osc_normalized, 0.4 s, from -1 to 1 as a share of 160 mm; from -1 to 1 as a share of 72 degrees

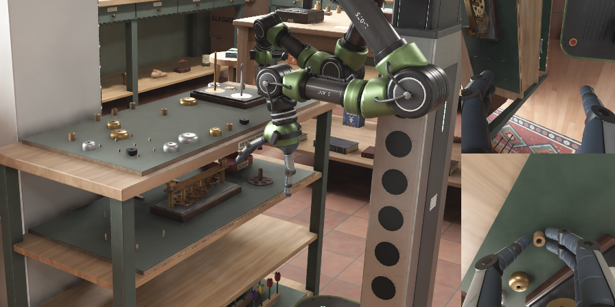R 566 -413 35, 0 0 -100, -66 75 0, 22, tips 0 -20 146, 12 19 147, -12 19 147. L 176 216 -8, 39 -2 -92, -92 5 -39, 126, tips 0 75 145, 12 -74 147, -12 -74 147. Base. Camera -627 1604 565, 52 -80 -31, -83 -55 3

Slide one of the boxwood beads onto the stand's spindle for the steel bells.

[-0.001, -0.001, -0.002, 0.000, 0.000, 0.000, 0.83, 0.000, 0.030, 0.001, 0.000, -0.028, -0.002, 0.000, -0.028, -0.002, 0.000, 0.000, 0.000, 0.000, 0.000, 0.000, -1.00, 0.000, 0.000, 0.000, 0.000, 0.000, 0.000, 0.000, 0.000, 0.000, 0.000, 0.000, 0.000]
